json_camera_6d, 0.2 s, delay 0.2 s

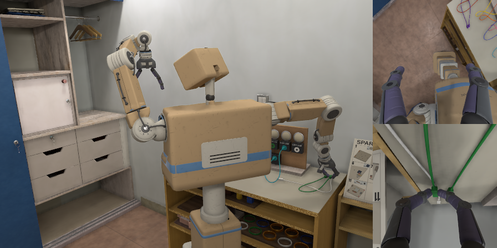R 812 293 1645, 46 73 51, -60 -17 78, 8, tips 0 -13 145, 0 12 146. L -191 -176 1428, 1 93 37, 95 -12 28, 126, tips 0 75 146, 0 -74 147. Base. Camera 741, -5 -97 -23
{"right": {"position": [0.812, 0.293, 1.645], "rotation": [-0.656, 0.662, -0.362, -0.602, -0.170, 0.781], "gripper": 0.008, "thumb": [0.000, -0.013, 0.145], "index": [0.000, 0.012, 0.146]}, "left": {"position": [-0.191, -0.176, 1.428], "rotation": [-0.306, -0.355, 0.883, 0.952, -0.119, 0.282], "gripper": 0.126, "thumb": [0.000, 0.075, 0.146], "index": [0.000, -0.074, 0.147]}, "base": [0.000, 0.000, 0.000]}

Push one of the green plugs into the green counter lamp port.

{"right": {"position": [0.792, 0.306, 1.660], "rotation": [-0.516, 0.693, -0.504, -0.766, -0.110, 0.633], "gripper": 0.000, "thumb": [0.000, -0.002, 0.141], "index": [0.000, -0.005, 0.138]}, "left": {"position": [-0.190, -0.176, 1.430], "rotation": [-0.306, -0.354, 0.884, 0.952, -0.120, 0.281], "gripper": 0.126, "thumb": [0.000, 0.075, 0.146], "index": [0.000, -0.074, 0.147]}, "base": [0.000, 0.000, 0.000]}
